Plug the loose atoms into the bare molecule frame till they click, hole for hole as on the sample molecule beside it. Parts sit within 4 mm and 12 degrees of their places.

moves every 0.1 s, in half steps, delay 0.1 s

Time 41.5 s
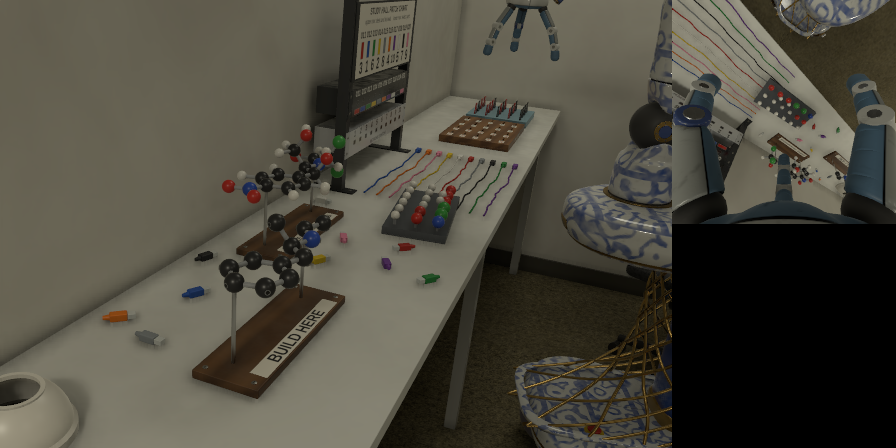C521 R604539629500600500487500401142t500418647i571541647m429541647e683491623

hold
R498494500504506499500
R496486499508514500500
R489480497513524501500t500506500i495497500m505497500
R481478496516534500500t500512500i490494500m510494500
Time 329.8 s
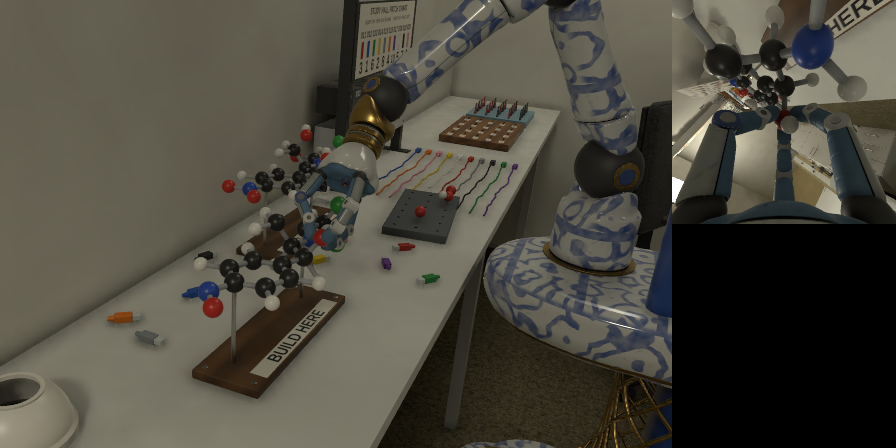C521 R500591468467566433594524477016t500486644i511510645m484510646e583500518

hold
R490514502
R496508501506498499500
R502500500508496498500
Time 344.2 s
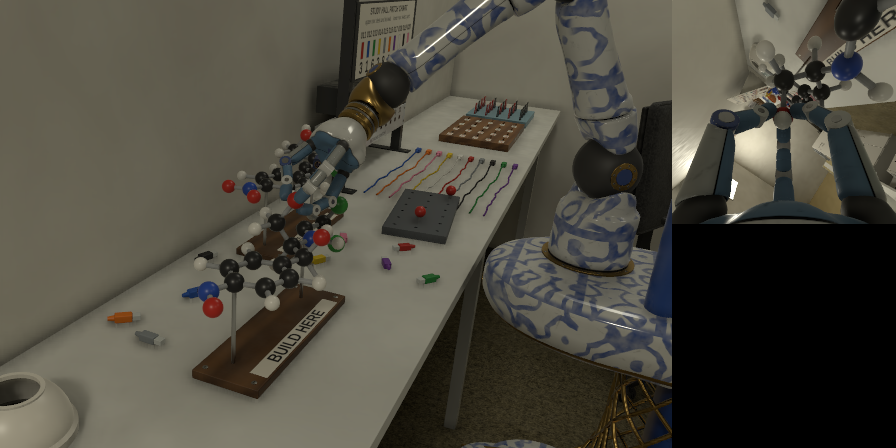C521 R491581478450556434586524455018t500482646i514508646m485508646e588497521

hold
hold
hold
R494506501t500522488i474485482m527484481
R490512502t500533477i462478465m539477463
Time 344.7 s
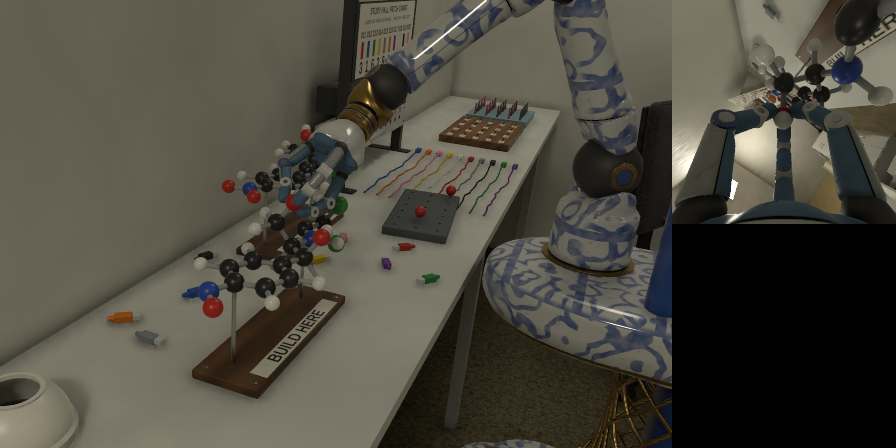C521 R491582478450556434586524455018t500482646i514508646m485508646e587498521

R488514503t500536472i460476458m543475455
R486516503
R486516503t500534474
Rt500533475i461475458
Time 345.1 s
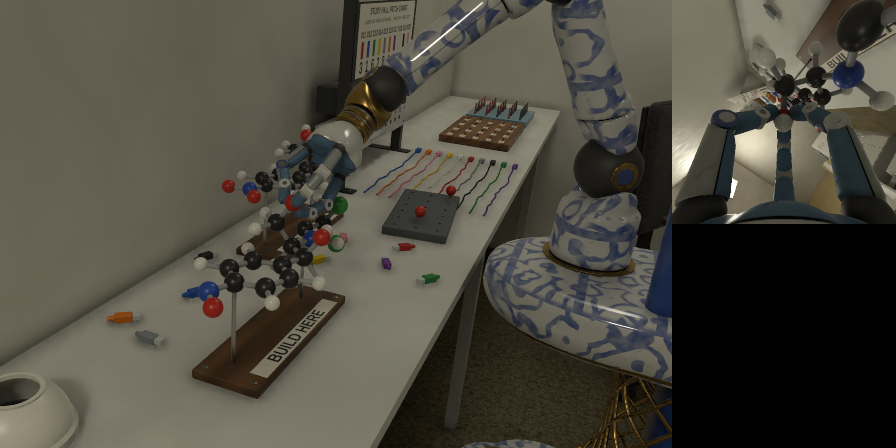C521 R490582478450556434586524455016t500485644i512509645m484509646e585499521

hold
hold
R494510501
R498504500
R502500500
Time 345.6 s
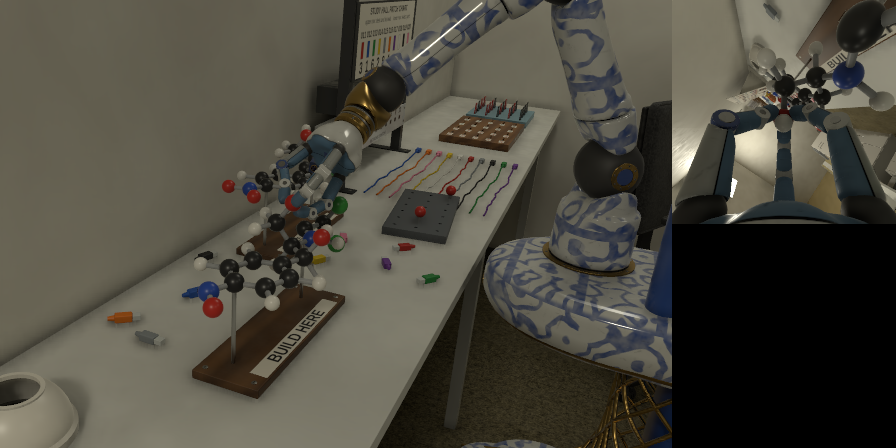C521 R490582478450556434586524455016t500485644i512509645m485509646e585499521

R504496499
R504496501
R504496501
hold
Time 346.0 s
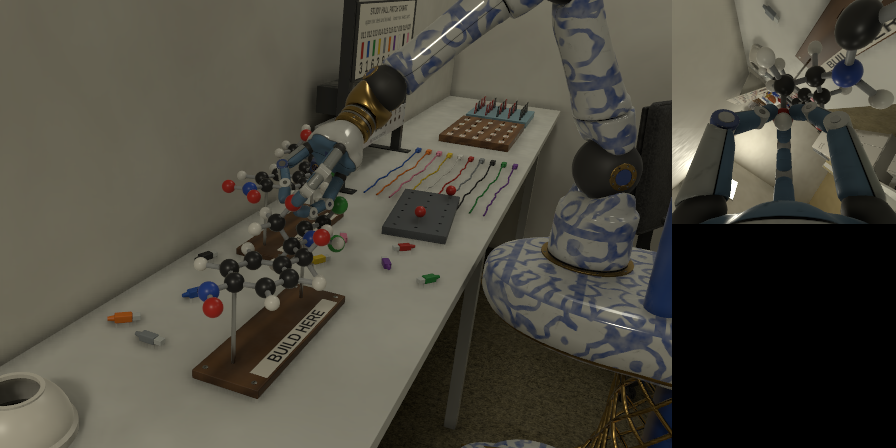C521 R490582478450556434586524455016t500484644i512508645m485508646e586498521

hold
R502498501t500519490i476486483m526485483
R502500500t500501500i499500500m501500500
Rt500499500i501500500m500501500
Rt500499500i501501500m499501500
Rt500499499i501501499m499501499
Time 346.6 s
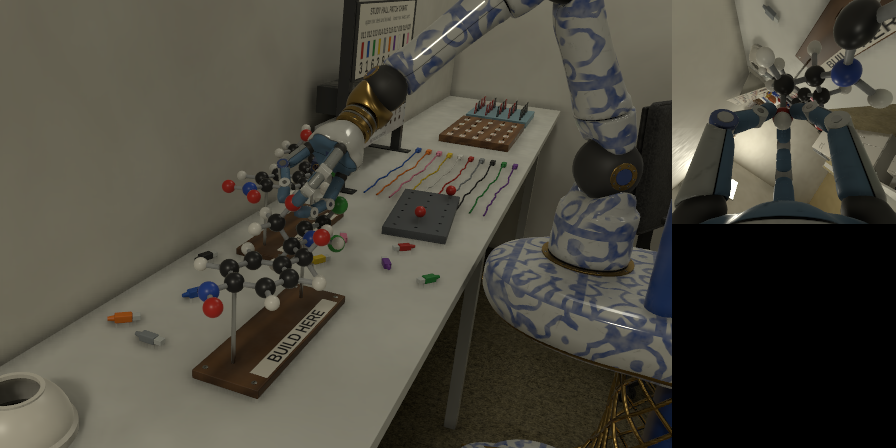C521 R491582478450556434586524455020t500481646i514508646m484509647e586498521

Rt500499499i501501499m499501499
Rt500498499i502502500m498502500
Rm498501500
R503494505i501501500
R510488514
R515484521i503501500m498501500
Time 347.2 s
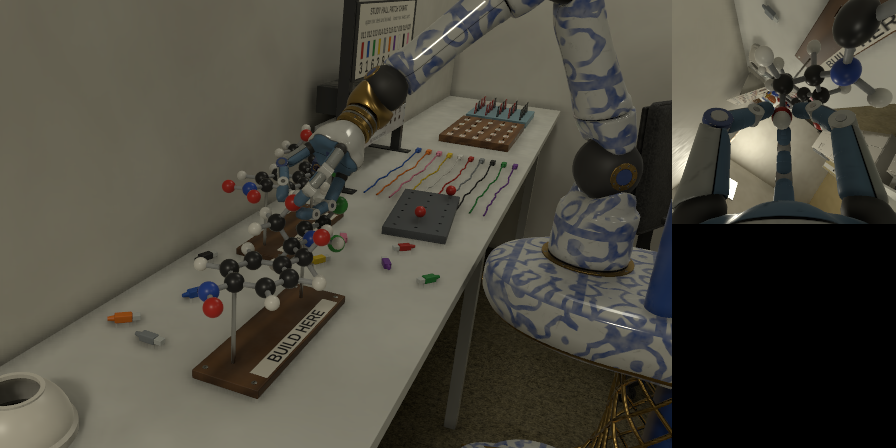C521 R491582478450556434586524455026t500478645i516510645m481511646e587498521

R519480526498500499500t500499501i504502501
R526474541495502497500
R534472558493506496500t500498502
R542474572488510495500
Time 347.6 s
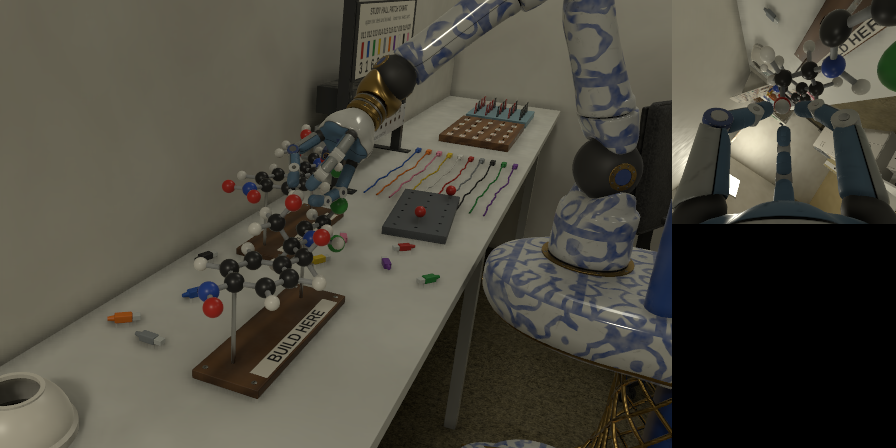C521 R495577485450556434586522453030t500477645i520512646m479512646e593495524

R549478585486512493500
R553484592486514493500i501500500
R557492593486514491500
R559500591485516489500
